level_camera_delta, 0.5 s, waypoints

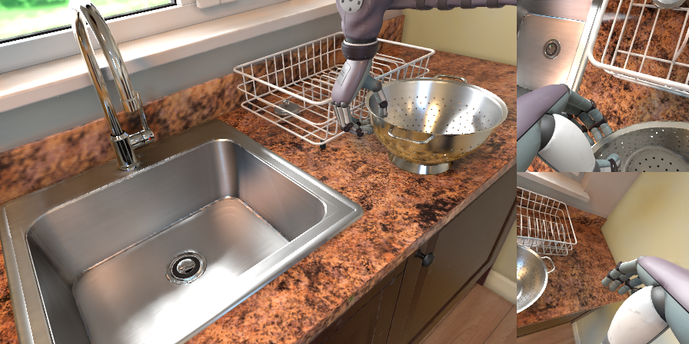R 550 60 553, 0 100 0, 10 0 99, 114, tips 15 -24 137, 21 109 141, 4 109 141, -13 110 136, -28 111 118. L 213 359 656, 60 80 1, 80 -60 2, 22, tips 15 -24 139, 21 -61 140, 4 -61 140, -12 -62 136, -27 -65 121. Camera 1484, -5 59 81, 100 9 0

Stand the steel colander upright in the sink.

R500500500500500500500 L500501500500500500487t500493501i500509501m500509501r500509500l500509500
